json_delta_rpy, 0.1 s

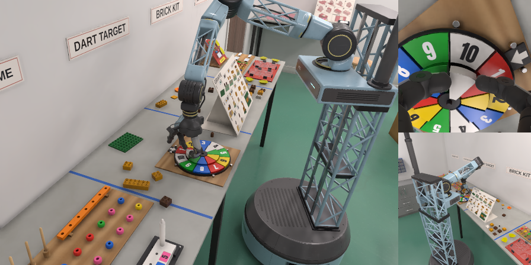R 671 265 43, 0 -3 -100, 55 -83 2, 31, tips 0 -30 158, 30 105 171, 0 24 160, -30 106 171. Base. Camera 674 1365 826, -3 -85 -53, -100 0 6

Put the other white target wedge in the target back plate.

{"arm": {"position": {"x": 0.6, "y": -0.1, "z": -2.6}, "grip": 0.11}}
